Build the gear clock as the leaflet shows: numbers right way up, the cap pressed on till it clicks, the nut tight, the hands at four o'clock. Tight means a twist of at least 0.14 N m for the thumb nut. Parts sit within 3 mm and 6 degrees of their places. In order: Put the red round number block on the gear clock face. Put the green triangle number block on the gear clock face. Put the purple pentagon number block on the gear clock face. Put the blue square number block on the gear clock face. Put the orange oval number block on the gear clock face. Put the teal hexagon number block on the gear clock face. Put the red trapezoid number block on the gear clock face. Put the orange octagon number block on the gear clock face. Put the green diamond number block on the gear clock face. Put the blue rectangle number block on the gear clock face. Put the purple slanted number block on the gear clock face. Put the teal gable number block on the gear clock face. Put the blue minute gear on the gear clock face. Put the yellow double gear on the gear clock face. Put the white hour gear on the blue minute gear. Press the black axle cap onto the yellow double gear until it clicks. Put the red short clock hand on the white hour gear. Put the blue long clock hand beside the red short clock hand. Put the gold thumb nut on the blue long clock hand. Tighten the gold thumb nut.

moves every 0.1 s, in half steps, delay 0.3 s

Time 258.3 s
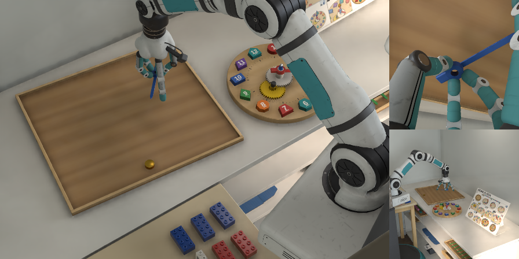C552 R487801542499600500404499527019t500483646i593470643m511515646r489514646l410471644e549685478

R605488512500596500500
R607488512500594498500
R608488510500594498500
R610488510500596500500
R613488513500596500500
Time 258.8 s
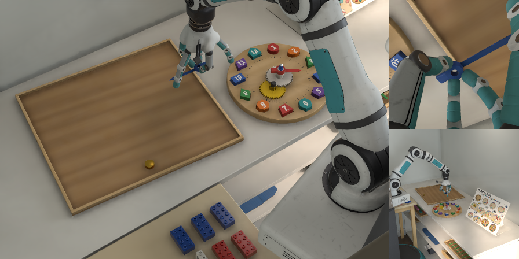C552 R516799545499600500463500593019t500483646i590471645m511515646r489514646l411471645e564675476

R619488513498594498500
R623488513498592498500
R622492511500582498500
R612498511500570498500
R580512509500546500500
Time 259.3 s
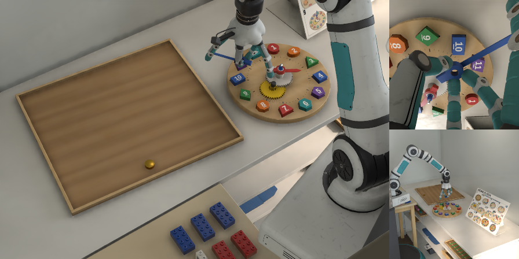C552 R548796549500600500551501586019t500483646i590471645m511515646r489514646l411471645e578669475

R546530505502522500500
R520526501
R508508498500502498500
R502498498500500498500
R500498498i499500500r507493495
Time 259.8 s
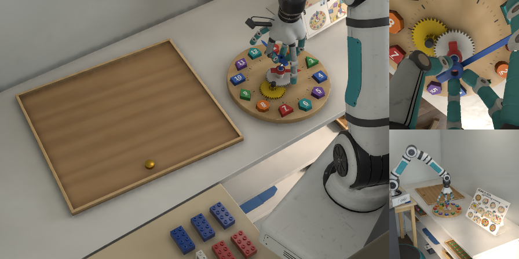C552 R570800552499600500584501554019t500483646i590471645m511515646r489514646l411471645e585670477

hold
R500500498498498500500
R498502498498496500500
R498506498
R500508498500498500500
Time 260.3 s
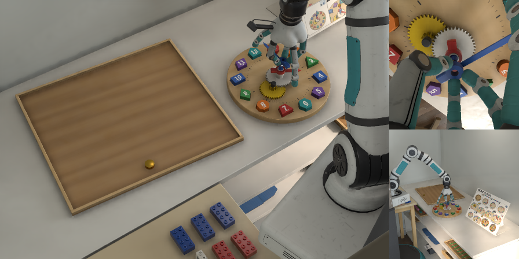C552 R570800552500600500584500554019t500484646i589471645m511515646r490515646l411471645e585670477

R502508498
R502508498
R502510498
R500510498
R500510498
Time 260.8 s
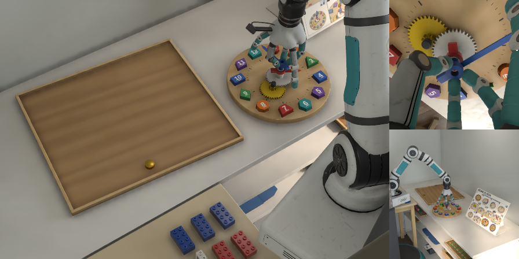C552 R570802552500600499583500556019t500484646i589471645m511515646r490515646l411471645e584671479

R502510498
R502508498
hold
hold
Rt500508496m495494496r505494496
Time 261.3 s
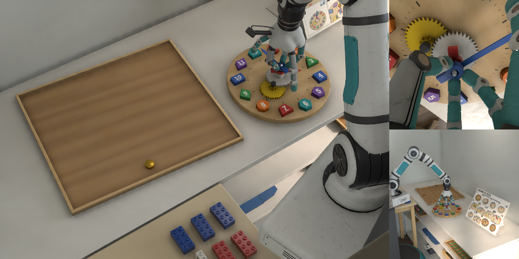C552 R570806551500600499583500556019t500483646i589471645m511515646r490514646l411471645e584672480

Rt500503499m498498499r502498499
Rt500499500m500501500r500501500
hold
Rm500501500r500501500
Rt500499500m501501500r499501500
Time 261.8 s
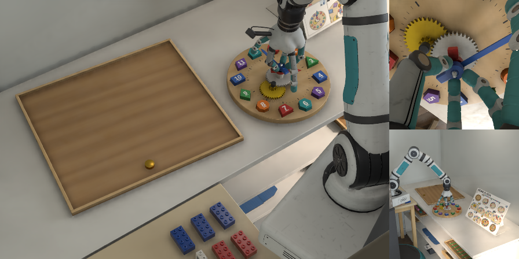C552 R570806551500600499583500556022t500482647i589471645m512516647r489515647l411471645e584672480

Rt500498500m502502500r498502500
Rt500497500m502502500r498503500
Ri502500499r499502500l498499499
Rt500498500i512496494m500501500l488496494
Ri513496492l484495491
Ri513496492l485495490
R500494498i512496491l489496492
R500472498i510497492l491497493
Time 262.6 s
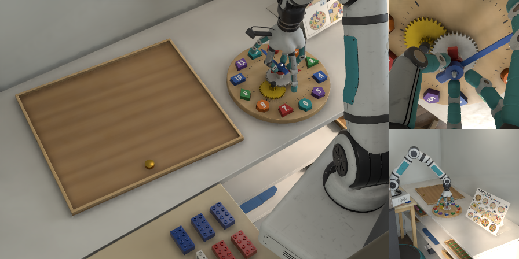C552 R570806552500600499583500556029t500478647i596469642m513518647r487518647l404469642e584672480

R500450496500498500500i506498494l494498495
R487448485500486500500l497499497
R468460472502472500500i502499498r499500500
R458478465502466500500
R458492463500468500500l497499497
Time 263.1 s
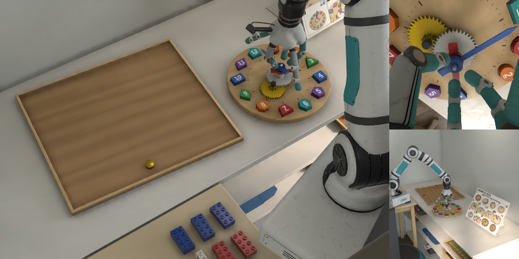C552 R569799551500600499582500558029t500478647i611464631m513518647r487518647l389464631e584669475

R471498476500480502500l497499497
hold
hold
hold
Rt500499500
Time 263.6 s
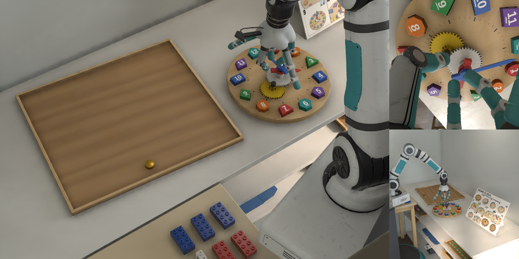C552 R560795544500600500565500576029t500478647i613463629m513518647r486518647l389464631e582666470

Rt500491503i497501503m505507503r495507503l501500501
Rt500471506i489504509m517523506r483523506l509503507
Rt500453504i480507514m530541503r470541504l519506513
Rt500451499i477507514m533545497r468545497l522507513
Rt500462494i483505509m524533494r476533494l517506509
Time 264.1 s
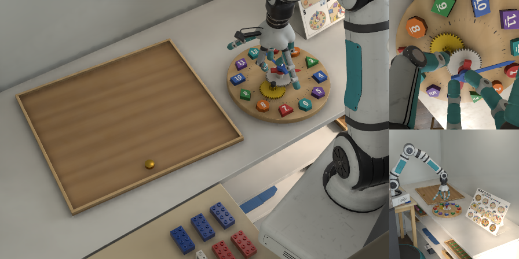C552 R560795544500600500565500576051t500466650i609465632m519526650r480526650l391465633e582666470

Rr488517494
Rt500490497
hold
hold
R491500489t500503499i498501500m500499499r501499500l502500500
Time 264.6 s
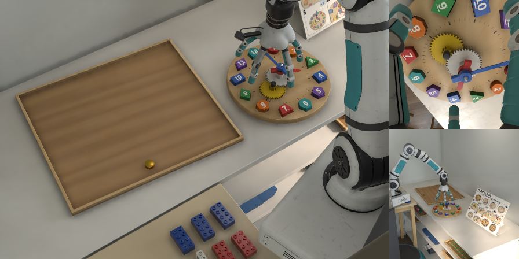C552 R560795544500600500565500576158t500412647i586472646m552572648r448571647l414472646e582666470

R477500479500498500500t500506500i495502500m497496500r503496500l505501500
R466500470500494500500t500509500i492503500m496494500r505494500l507502500
R458502463500492500500t500510500i491503500m495493500r505492500l509503500
R450504457500492500500t500509500i491503500m494492500r506492500l509503500
R445504453500490500500t500507500i491503500m494492500r506492500l510503500
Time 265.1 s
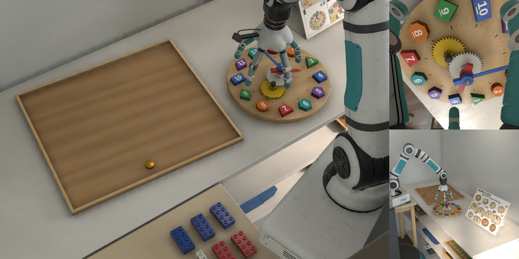C552 R555795540500600500564500577153t500416647i580474647m550568647r451568647l420474647e580665468

R443502453500490500500t500505500i490503500m494492500r506492500l510503500
R443502451500488500500t500505500i489503500m494492500r506491500l510504500
R443502451500488502500t500506500i489504500m494492500r506491500l510504500
R443504451498488502500t500507500i489504500m494492500r506491500l510504500
R443504453498488502500t500508500i489504500m494491500r507491500l511503500
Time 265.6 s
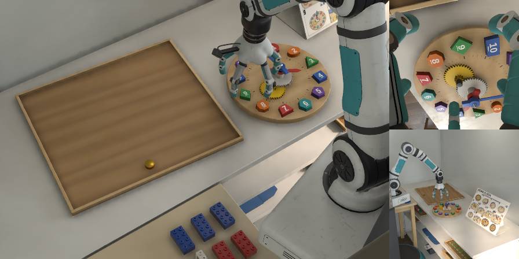C552 R540797527501600500556499583124t500428647i565479647m541556647r460555647l435479647e575664463

R443502453500486500500t500508500i489503500m494491500r507491500l511503500
R443502453500486500500t500508500i489503500m493491500r507491500l511503500
R443502453500488502500t500508500i489503500m493491500r507491500l511504500
R443502453500486502500t500509500i489504500m493491500r507491500l511504500
R443504451500486502500t500510500i489504500m493491500r507490500l511504500
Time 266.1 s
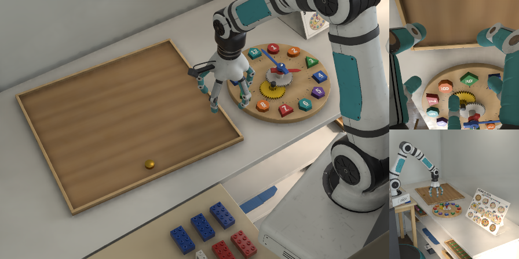C552 R524798514501600500545499589094t500440647i548484647m531543647r470542647l451484647e569663458

R443504453498486502500t500510500i490504500m493491500r507491500l511504500
R443502453498486500500t500510500i495502500m496495500r503495500l506502500
R445502453500488500500t500511499i496501499m496495499r502496499l505501499
R445504453500488502500t500511500i498500500
R443504453500488502500t500506500r501499500
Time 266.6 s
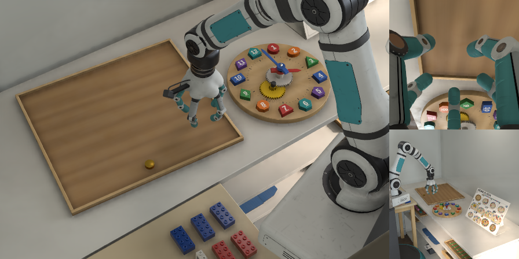C552 R507799501501600500533500594063t500455647i534489647m522530647r479529647l466489647e562665454

R443506453500488502500t500502500m500499500
R443508453498488502500t500503498i494502498m497495498r504495498l505502498
R445510455498490500500t500502500i500501500m500499500r501500500l500500501
R448512457500490500500i501500500r500501500l499500501
R454516459500490502500
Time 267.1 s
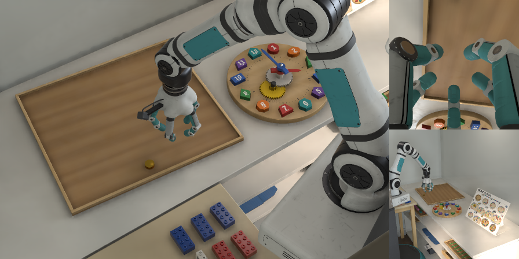C552 R492801489500600501523499597052t500465647i532489647m520527646r480527647l469490646e554667451

R464522468500492502500
R473526478
R485526487498498502500
R496524496498498502500
R502514500500498500500
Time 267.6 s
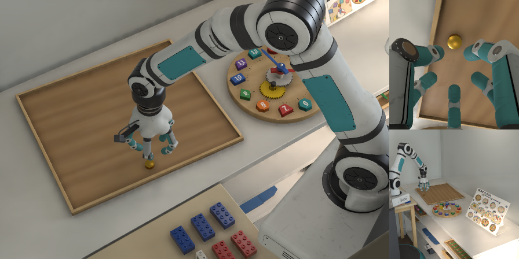C552 R479806478501600501515499599050t500467647i531490646m519526646r481527646l469490647e545672449

R502502500
hold
hold
R504508500500502502500t500502500i499500500m499499500r500499500l502501500
R504518500500504502500t500506500i495501500m497497500r502496500l505502500
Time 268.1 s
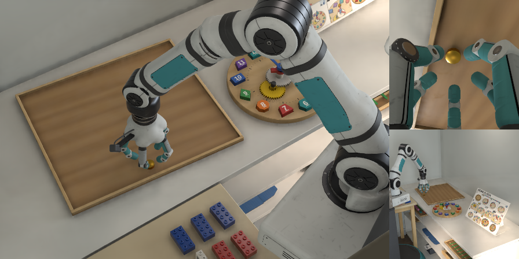C552 R478811477501600500514500599050t500467647i532490646m519526646r481527646l469490647e543674449

R504526498500504500500i492503500r505493500
R504530498500504500500t500506500i495502500m497496500r503496500l505502500
R502530500500504500500t500505500i495502500m498496500r503496500l505501500
R502526500500504500500t500504500i496501500m498496500r502497500l504501500
R502518500t500502499i497501499m499498499r501498499l503501499
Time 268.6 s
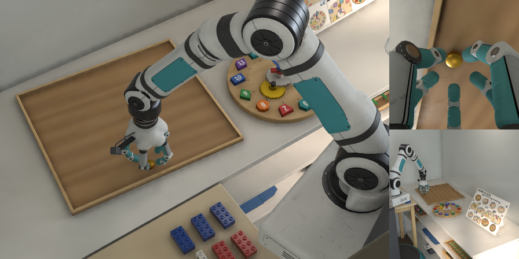C552 R478816476500600500517500599039t500473647i526492647m516523646r484522646l474492647e540677451

R504510500t500506498i493502497m496494497r504494497l508502497
Rt500501500i499500500m499499500r501499500l501500500
Rt500499501
R502498500
hold
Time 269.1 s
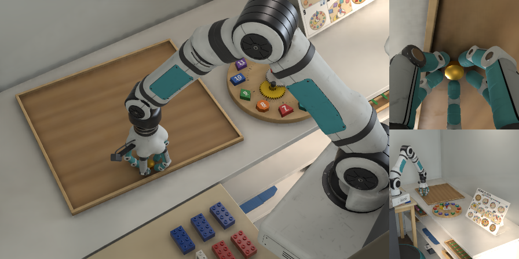C552 R478821477500600500518500598029t500478646i521493646m514518646r487518646l479493646e538679452

Rt500501500i499500500r500499500l501501500
Rt500505500i496501500m498497500r502497500l504502500
hold
Rt500505500i496502500m497497500r503497500l505501500
Rt500500499i498501500m497497500r500501500l505501500
Rt500503498i496501498m498497498r503496498l504501498
R500500500t500508496i489503494m494491494r507490494l511503494
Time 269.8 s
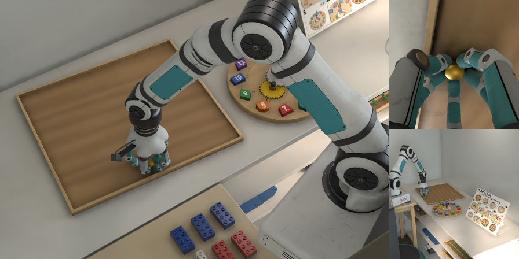C552 R478821476500600500518500598024t500482647i518494647m512517647r488517647l482494647e538679452

Rt500513493i483505489m490486490r511485490l517506489
R502494500i483506489l517506489
R508472504i483506490r510486490
R517450513500494500500i484505491
R542446533500470500500r510485490
R569456552500444500500
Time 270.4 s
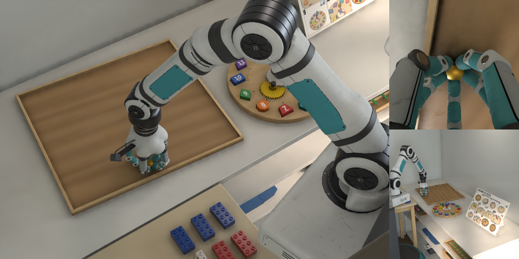C552 R479817477500600500518500598021t500483646i517494646m512515646r489516646l483495646e539678451

R580470563500430500500
R580482565500426500500
R576486563500422500500
R575486558500422498500
R573488556500420498500
